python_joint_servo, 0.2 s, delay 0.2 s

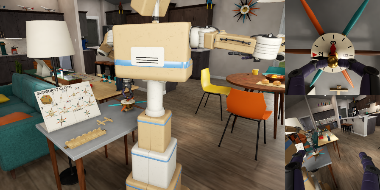R joints 105 123 -99 101 -56 71 144, 235 -452 494, 54 83 -14, 79 -55 -27, 126, tips 0 -74 146, 0 74 147. L joints 68 52 -109 99 -56 -19 -153, 298 358 108, -1 0 -100, -29 -96 0, 19, tips 0 18 130, 0 -17 130. Torso joints 696. Base. Camera -1069 -385 637, 87 38 -31, 40 -92 -2
right.servo_j([1.833, 2.152, -1.735, 1.770, -0.985, 1.231, 2.514])
right.gripper.move(0.126)
right.move_thumb(0.000, -0.074, 0.146)
right.move_index(0.000, 0.074, 0.147)
left.servo_j([1.181, 0.909, -1.894, 1.731, -0.978, -0.328, -2.668])
left.gripper.move(0.019)
left.move_thumb(0.000, 0.018, 0.130)
left.move_index(0.000, -0.017, 0.130)
torso.move(0.696)
base.move(0.000, 0.000, 0.000)

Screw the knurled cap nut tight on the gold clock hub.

left.servo_j([1.149, 0.917, -1.846, 1.729, -0.995, -0.341, -2.411])
left.gripper.move(0.026)
left.move_thumb(0.000, 0.023, 0.130)
left.move_index(0.000, -0.021, 0.130)
